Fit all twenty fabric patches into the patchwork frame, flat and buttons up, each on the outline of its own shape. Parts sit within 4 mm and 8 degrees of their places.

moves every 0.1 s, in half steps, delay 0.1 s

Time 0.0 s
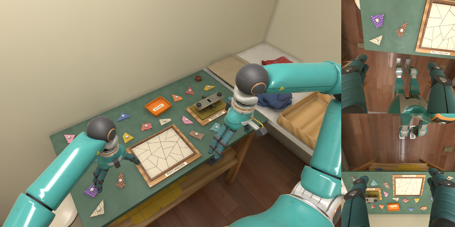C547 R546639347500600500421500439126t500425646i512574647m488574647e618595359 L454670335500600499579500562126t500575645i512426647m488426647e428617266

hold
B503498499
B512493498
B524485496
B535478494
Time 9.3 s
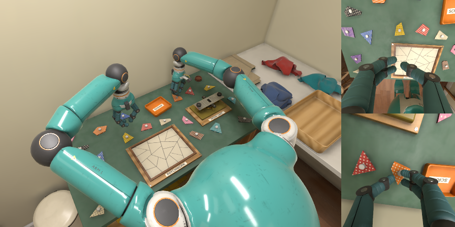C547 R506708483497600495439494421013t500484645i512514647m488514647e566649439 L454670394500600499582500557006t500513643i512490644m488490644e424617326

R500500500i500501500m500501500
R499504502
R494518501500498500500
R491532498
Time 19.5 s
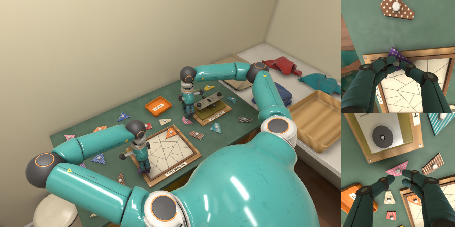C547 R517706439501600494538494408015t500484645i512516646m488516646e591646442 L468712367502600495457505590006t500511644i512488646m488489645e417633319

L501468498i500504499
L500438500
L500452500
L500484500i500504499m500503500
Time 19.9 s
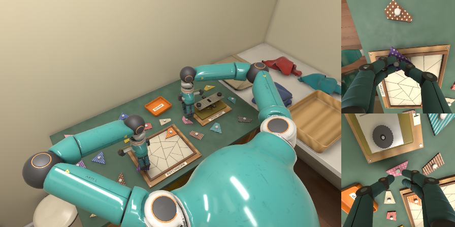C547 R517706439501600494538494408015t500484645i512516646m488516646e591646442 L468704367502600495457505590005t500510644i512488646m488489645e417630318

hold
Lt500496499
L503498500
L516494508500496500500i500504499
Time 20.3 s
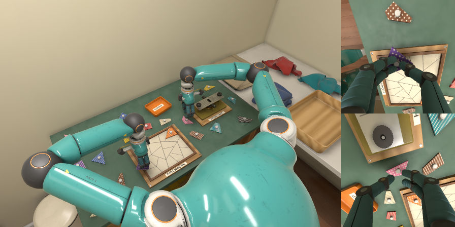C547 R517706439501600494538494408015t500484645i512516646m488516646e591646442 L468703367502600495457506590004t500510645i512489646m488490646e417629317

L535490518500488500500t500495498i500505499m500503499e513488534
R500498503 L561492529500480500500e529488565
L585494541500472500500e543494589
L602500549500466500500e555498601
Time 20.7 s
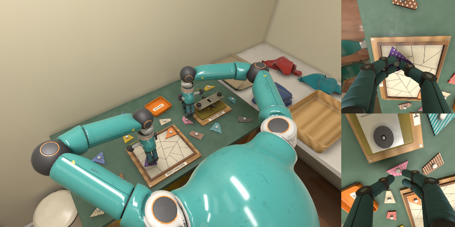C547 R517705439501600494538494408015t500484645i512516646m488516646e591645442 L476702371503600495449506586004t500510645i512489647m488490646e420627325

L608506551500464500500e569496602
L609512553501464498500
L605516549501466498500
L593516544501470498500
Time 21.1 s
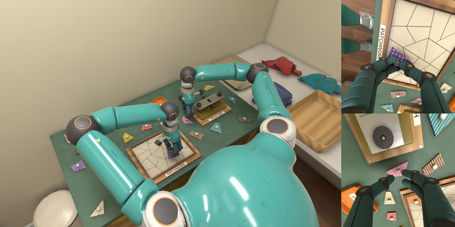C547 R517706439501600494538494408015t500484645i512516646m488516646e591646442 L501704384504600496427506568004t500510645i512489647m488490646e435627348

L573524534500476500500
L539530519500486500500
L513532506
L500520500
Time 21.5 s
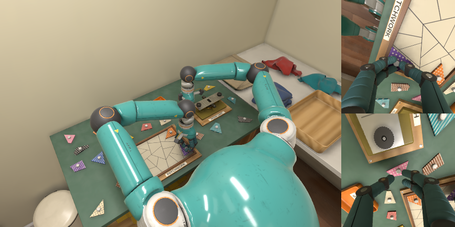C547 R517706439501600494538494408015t500484645i512516646m488516646e591646442 L514709390504600496417505556004t500510645i512489647m488490646e448630360

hold
hold
hold
R501522498500504500500 L500502500
R501544498500506500500 L499506502500502500500
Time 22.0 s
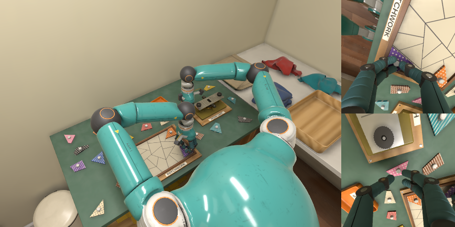C547 R517706439501600494538494408015t500484645i512516646m488516646e591646442 L514711390504600496417505556004t500510645i512489647m488490646e448632361

R501546498500504500500 L499508502
R500534500500502500500t500503500i500496500m500496500 L500508500
R500524500t500504500i500495500m500495500 L500508500
R500514500 L501508498
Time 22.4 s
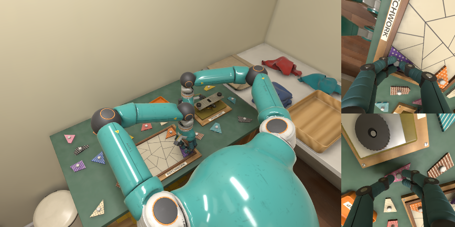C547 R517714439501600494535494407014t500484645i512515647m488515646e592650442 L514712390504600496418505557004t500510645i512489647m488490646e448633361

R500506500t500500501i500499500m500499500 L503506500
R501506498t500502499i500498499m500498499 L503504500
Rt500504498i500497498m500496498 L503500500
R501500498 Lt500496498i500504498m500502499
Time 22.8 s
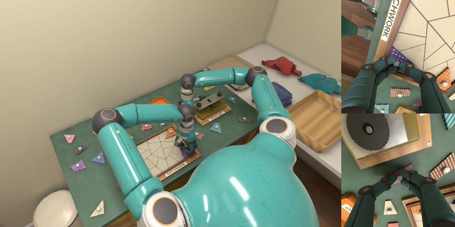C547 R517715439501600494535494406007t500488645i512511646m488513647e591651442 L514714390504600496418505557004t500510645i512489647m488490646e448633361

R501468498t500504499i500496499m500495498 L500498500t500499500i500501500m500501500
R500438500i500497500e501464498 Lt500501500i500499500m500499500
R500450500m500496499 L500498500t500502500i500498500m500498500
Lt500503500i500497500m500496500
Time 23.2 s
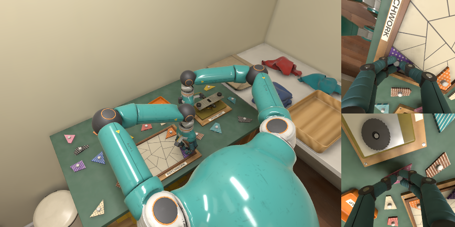C547 R517709439501600494535494407004t500489644i512510646m488511646e592647442 L515713390504600496418505557005t500511645i512488647m488490646e448633361

Rm500496499 Lt500503500i500497500m500496500
Rt500504499i500497499 Li500497500
R500496500 L500496500t500502500
R500486500 L500480500t500502501
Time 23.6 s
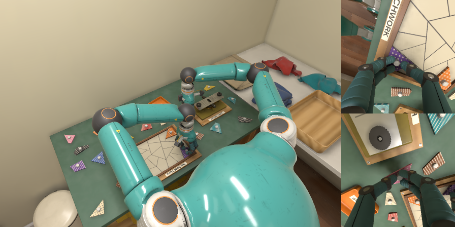C547 R518707439501600494535494407004t500489644i512509646m488511646e592646442 L515713390504600496418505557012t500514645i512485647m488486646e448633361

R500474500 L490464500500502500500m500499501
R498452499 L452468502500504500500
R497434497 L409480504500506500500t500501500
R496440489500502500500 L384488503500506500500
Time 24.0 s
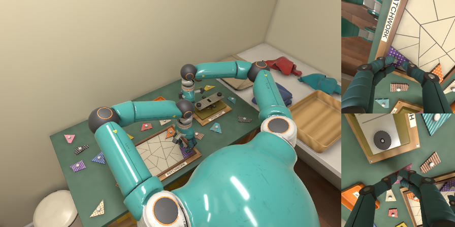C547 R518701439501600494535494407004t500489645i512509646m488511646e592643442 L510708390504600496419505558015t500516646i512484647m488485647e445630358

R493460477500504500500 L378490504500506500500
R491488451500508500500 L375492504500508500500
R486510432500510500500t500505498m500495499 L374494506500508500500e447500432
R485526423500512500500 L374496506499508502500e458500438
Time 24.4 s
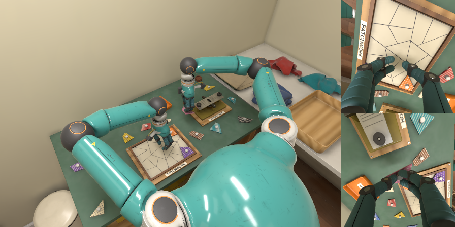C547 R516692433501600494532494405003t500490645i512509646m488511646e591640442 L484705391505600496422506562016t500517646i512484647m488484647e429630343

R485534423500512500500i500497499 L374496506500508503500e464500440
R485538423498510499500 L377498506502508501500e469504444
R485534426500510500500t500505498 L377496506500508500500
R487532430500510500500 L375498504499508502500
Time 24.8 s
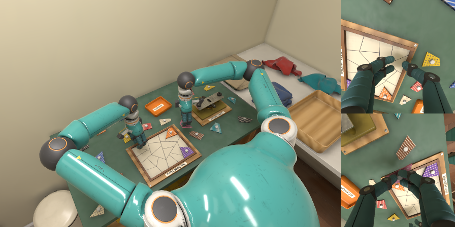C547 R514699416501600494524494403002t500490645i512509646m488510647e584643442 L457705392504600496426506567016t500517646i512484647m488485647e421631329

R488530439500510500500 L377500506500508503500
R490528456 L377500506502508501500
R494528472499504502500 L375502504500508500500
R500526487 L377504506499508502500
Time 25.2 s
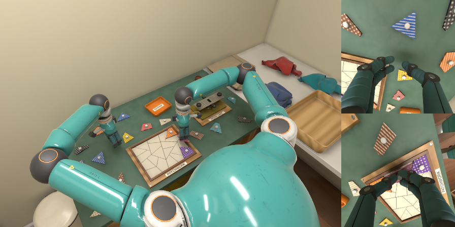C547 R511705403501600495517495402002t500490645i512509646m488510647e577646441 L429704392504600496430506571016t500517646i512484647m488485647e417633322

R501520496e500504500 L378506507500508503500
R500510500 L384506506502508501500
L394508504502506501500
L418510503500506503500
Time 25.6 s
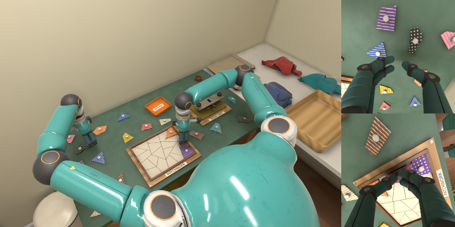C547 R511710401500600494516494401002t500490645i512509646m488510647e576648441 L402705393504600496434506575016t500517646i512484647m488485647e417637324

L446508503
L473506501
L493502502500500500500
hold
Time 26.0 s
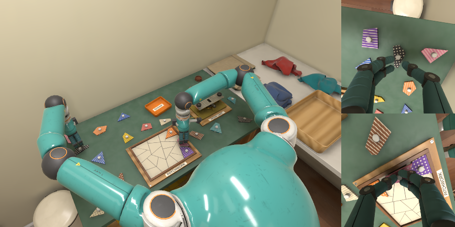C547 R511710401500600494516494402002t500490645i512509646m488510647e576648441 L389707393503600496436505577016t500517646i512484647m488485647e419641329

hold
R499502502501498498500 L500520500500502500500
R497506500501494498500 L500542500500504500500
R498508499 L502546501500504500500
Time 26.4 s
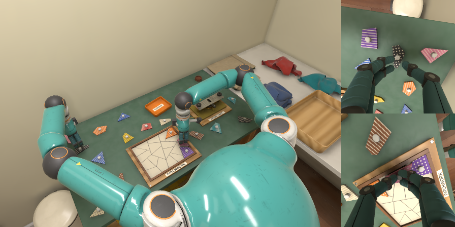C547 R511710401500600494517494402002t500490645i512509646m488510647e576648441 L389708394504600496436506577016t500517646i512484647m488485647e419642330

R500508500 L500534503t500495500i500505500m500505500
R500508500 L502522501
R500508500 L500514500t500497500i500503500m500502500
R501506498 L498506499t500496499i500503499m500504499
